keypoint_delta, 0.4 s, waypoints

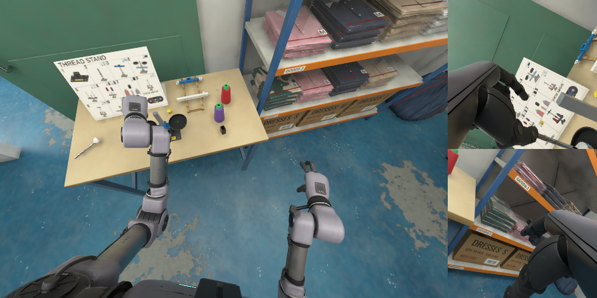R 327 619 140, 13 90 41, 19 -43 89, 96, tips 15 -12 123, 26 105 124, 5 106 125, -11 40 66, -27 38 59. L -338 496 386, -50 77 40, -3 45 -89, 27, tips 15 -18 124, 23 -75 125, 5 -44 75, -11 -40 66, -27 -38 60. Base. Head 9 67. Camera 739, 0 92 40, 100 0 0

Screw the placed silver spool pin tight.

R497501499499500501499500501t500500501i500500500m500500500r500500499l500500500 L498500500498497503498501495t500501500i500500500m500500499r500500499l500500499 B505493511
